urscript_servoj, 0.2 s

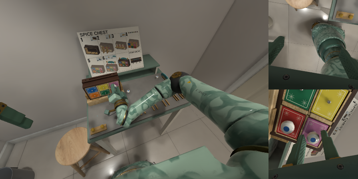R joints 80 12 -119 102 16 -118 -151, 546 -10 946, 100 8 0, -5 60 80, 31. L joints 147 69 -109 136 161 -119 106, 307 275 1125, 0 0 -100, 0 -100 0, 110. Torso joints 312. Base. Head -16 48. Camera 152 -21 1346, 64 -18 -74, -27 -96 0
servoj([1.4041, 0.2070, -2.0734, 1.7882, 0.2799, -2.0611, -2.6381]) # right
rq_move(183) # right
servoj([2.5596, 1.2119, -1.9097, 2.3821, 2.8031, -2.0754, 1.8565]) # left
rq_move(0) # left
set_torso([0.312])
set_base([0.000, 0.000, 0.0000])
set_head([-0.2740, 0.8397])

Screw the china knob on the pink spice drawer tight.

servoj([1.4727, 0.1616, -2.1534, 1.7861, 0.3885, -2.1114, -2.9047]) # right
servoj([2.5601, 1.2125, -1.9094, 2.3822, 2.8041, -2.0755, 1.8566]) # left
set_base([0.000, 0.000, 0.0001])
set_head([-0.2712, 0.8404])
